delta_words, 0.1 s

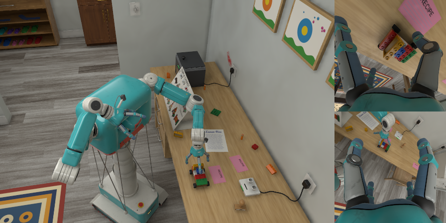R -148 879 897, 73 67 15, 6 16 -99, 126, tips 0 -73 123, 72 0 123, 0 72 123, -72 0 123. L 189 1296 1014, 7 100 -7, 99 -6 9, 111, tips 0 63 123, 93 0 112, 0 -62 124, -92 0 112. Base. Camera 1412, 1 67 75, 100 -1 0

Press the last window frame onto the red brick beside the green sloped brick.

R right 0 tipaway 0r500500500 L left 13 up 45 away 27 tipnear 6 cw 12 tipright 7 open 1t500500500i503500497m500498500r496500497 B500500500
